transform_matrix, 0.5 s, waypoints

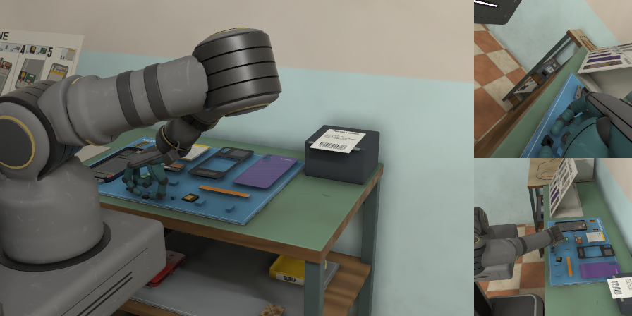R 348 65 825, 0 6 -100, -1 100 6, 9, tips 15 24 91, 15 54 92, 6 36 62. Base. Camera -429 -538 1278, 82 44 -36, 46 -89 -3
matrix: -1.000 -0.010 -0.002 0.348 -0.010 0.998 0.064 0.065 0.002 0.064 -0.998 0.825; gripper: 0.009; thumb: 0.015 0.024 0.091; index: 0.015 0.054 0.092; middle: 0.006 0.036 0.062
base: 0.000 0.000 0.000

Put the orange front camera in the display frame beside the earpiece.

matrix: -1.000 -0.009 -0.002 0.347 -0.009 0.998 0.063 0.065 0.001 0.063 -0.998 0.824; gripper: 0.000; thumb: 0.015 0.029 0.091; index: 0.016 0.046 0.092; middle: 0.006 0.036 0.063
